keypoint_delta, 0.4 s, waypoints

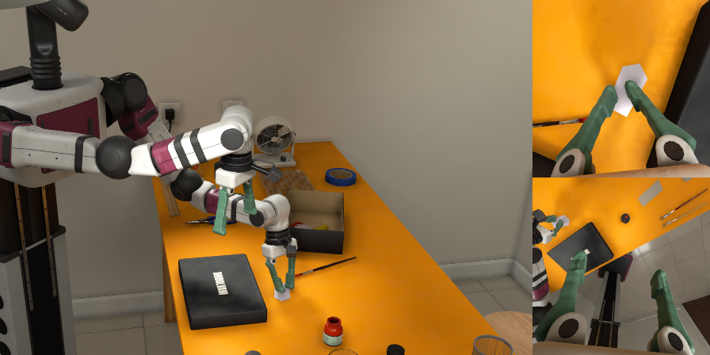R -43 658 1278, 0 100 0, -53 0 -85, 100. L 82 983 1532, 16 96 -21, -80 0 -60, 14. Camera 1761, 1 40 92, 100 -3 0

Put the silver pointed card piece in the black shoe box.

R501501500500501500500500501 L482500569496500503496500502
